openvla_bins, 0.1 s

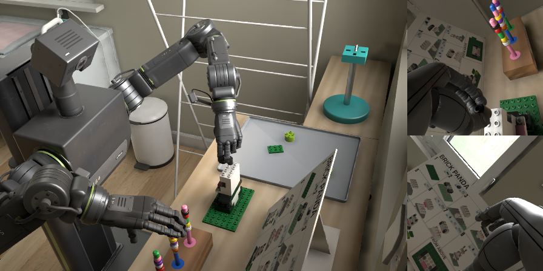R -84 173 717, 41 71 57, 91 -34 -23, 81, tips 13 -10 103, 18 89 104, 3 90 105, -11 90 102, -24 88 86. L 50 55 1019, 6 80 60, -8 -59 80, 8, tips 13 -27 104, 20 -48 105, 6 -48 105, -8 -36 47, -18 -35 43. Base. Camera 854, -8 -79 -61

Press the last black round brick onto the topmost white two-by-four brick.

128 128 128 128 128 128 255 128 128 128 128 128 128 128 128 128 128 128 128 128 128 128 129 132 130 128 128 128 0 128 128 128 128 128 128 128 128 128 128 128 128 128 128 128 128 128 128
